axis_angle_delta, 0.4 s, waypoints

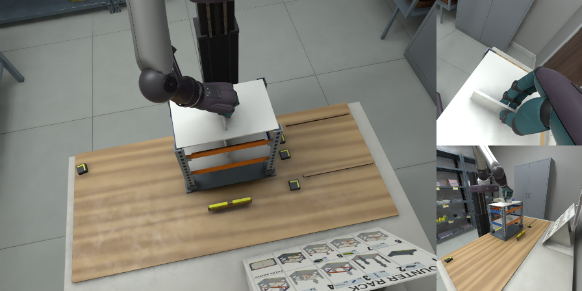R 458 -77 315, -18 7 -98, -1 100 7, 0, tips 15 39 124, 23 55 125, 6 54 125, -10 42 56, -22 42 51. Base. Camera 930 -140 992, -47 4 -88, 19 98 -5

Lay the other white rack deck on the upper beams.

position: 0.0 0.0 -0.3; rotation: -0.37 -0.92 0.09 0.1; gripper: 0.0; thumb: 0.1 1.3 -0.4; index: -0.2 -0.8 -0.3; middle: 0.0 -0.7 -0.3; ring: -0.1 0.1 0.0; little: 0.1 -0.1 0.1
